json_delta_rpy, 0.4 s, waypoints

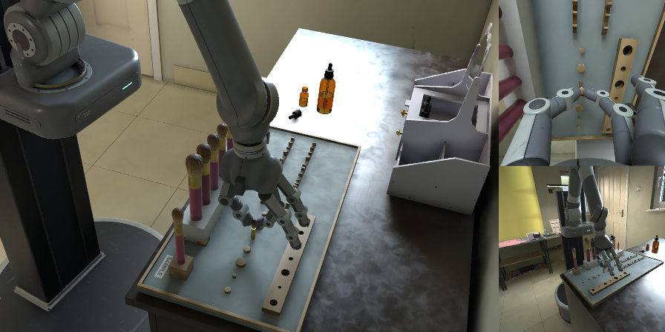R 533 8 68, 6 4 -100, 98 17 7, 4, tips 0 -14 174, 30 95 176, 0 13 177, -30 95 176. Base. Camera 893 -697 865, -36 68 -64, 87 49 3

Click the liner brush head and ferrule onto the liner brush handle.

{"arm": {"position": {"x": -1.2, "y": 0.3, "z": -9.3}, "rotation": {"roll": -0.3, "pitch": -0.9, "yaw": 0.0}, "grip": 0.00, "thumb": {"thumb_x": 0.0, "thumb_y": 29.3, "thumb_z": -16.9}, "index": {"index_x": 0.0, "index_y": 0.1, "index_z": -0.1}, "middle": {"middle_x": 0.0, "middle_y": -46.4, "middle_z": -30.9}, "ring": {"ring_x": 0.0, "ring_y": -0.4, "ring_z": 0.2}}}
